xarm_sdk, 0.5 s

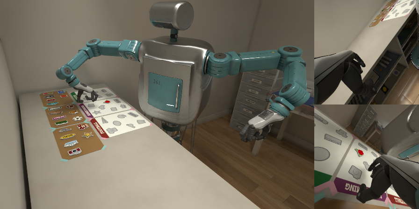R 266 -455 32, -1 1 -100, -73 69 1, 31, tips 16 16 107, 16 79 108, 6 44 74. L 273 459 132, 0 0 -100, -77 64 0, 28, tips 16 -17 107, 16 -76 107, 6 -44 75. Base. Camera 983 429 535, -80 -44 -41, -51 86 7
right.set_servo_cartesian([266.3, -454.5, 32.4, 179.4, 0.2, -133.4])
right.set_gripper_position(271)
right.move_thumb(15.8, 15.7, 107.2)
right.move_index(15.7, 78.9, 107.9)
right.move_middle(6.2, 43.6, 73.9)
left.set_servo_cartesian([272.6, 458.8, 132.0, -180.0, -0.2, -130.0])
left.set_gripper_position(249)
left.move_thumb(16.4, -16.9, 106.6)
left.move_index(16.3, -76.5, 107.2)
left.move_middle(6.3, -43.6, 74.8)
base.move(0.0, 0.0, 0.0)

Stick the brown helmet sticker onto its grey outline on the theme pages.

right.set_servo_cartesian([347.1, -460.0, 25.5, 180.0, 0.3, -113.8])
right.set_gripper_position(272)
right.move_thumb(15.8, 15.6, 107.3)
right.move_index(15.4, 79.0, 107.9)
right.move_middle(6.2, 43.1, 73.9)
left.set_servo_cartesian([272.9, 459.0, 131.8, -180.0, -0.2, -130.0])
left.set_gripper_position(250)
left.move_thumb(16.6, -17.0, 106.0)
left.move_index(16.3, -76.6, 107.2)
left.move_middle(6.3, -43.6, 74.9)
base.move(0.1, 0.0, 0.0)
